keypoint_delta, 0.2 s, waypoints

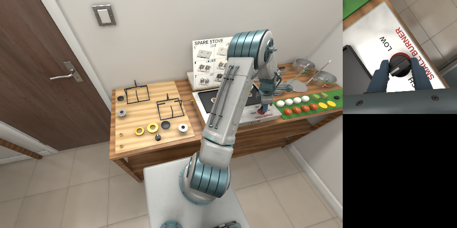R 545 615 489, 37 92 -12, -30 0 -95, 33. Base. Head -14 54. Camera 727, 0 81 58, 100 0 0

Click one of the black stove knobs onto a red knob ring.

R498515500491500469511500531 B500500500 E501500
